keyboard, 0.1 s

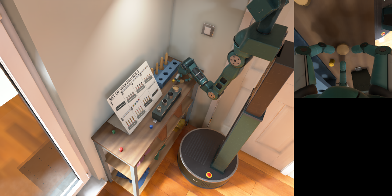R 284 1209 1196, 0 100 0, 11 0 -99, 48, tips 0 -32 137, 28 16 137, -28 16 137. Base. Camera 1233, 1 77 64, 100 -1 0

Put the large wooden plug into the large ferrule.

> f7
